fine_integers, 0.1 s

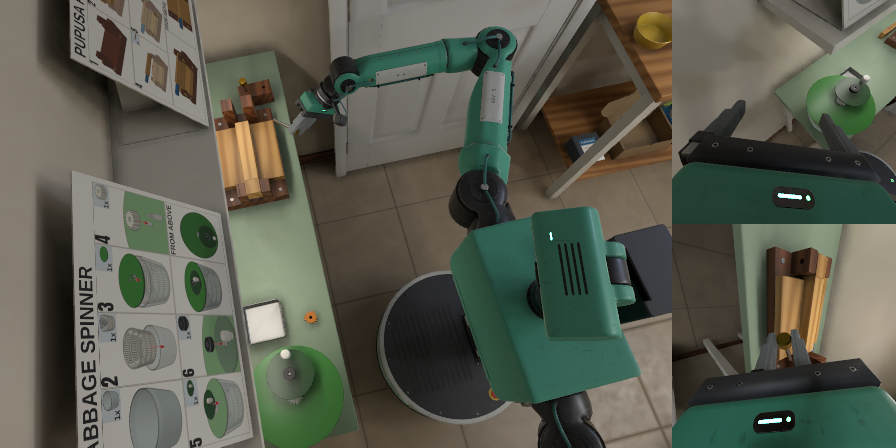R 417 -621 125, 69 13 -71, 68 22 70, 21. L 577 252 325, 63 -44 -64, -70 -69 -21, 110. Base. Camera 449 59 1190, -6 -34 -94, -97 23 -2
41709,-62106,12523,15181,20018,7641,2097,57722,25163,32522,24548,-11700,12591,11000,0,0,0

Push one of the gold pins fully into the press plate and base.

41057,-58684,11432,12451,21837,6714,0,57703,25178,32528,24536,-11696,12613,11000,9,-4,2
